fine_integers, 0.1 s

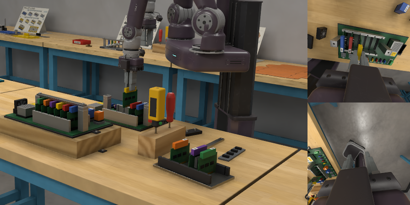R 156 -477 1128, 0 0 -100, -75 -66 0, 40. L 316 16 1010, 1 1 -100, 65 -76 0, 11. Base. Camera 624 1849 1415, -21 -95 -24, -98 21 4
15642,-47737,112843,-28604,12900,-14,3975,31591,1556,100997,-29419,-10939,-124,1088,0,0,0

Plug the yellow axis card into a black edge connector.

15664,-47746,112834,-28619,12907,-36,3975,31580,1578,100818,-29386,-11005,-123,0,1,-6,-3
